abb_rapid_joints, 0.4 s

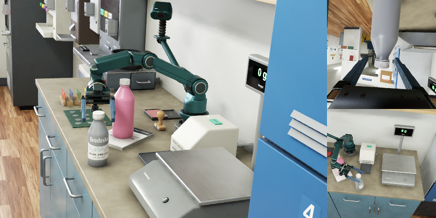R joints 1 57 47 73 75 -100, 431 196 167, 19 92 -34, -98 20 0, 80. Camera 798 1643 680, -36 -88 -30, -93 36 6
MoveAbsJ [0.9,57.3,47.1,73.0,75.1,-100.3], vmax, fine, tool0;
g_MoveTo 79.7;

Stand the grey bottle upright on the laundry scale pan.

MoveAbsJ [0.7,57.5,47.1,73.1,74.9,-100.4], vmax, fine, tool0;
g_MoveTo 39.7;
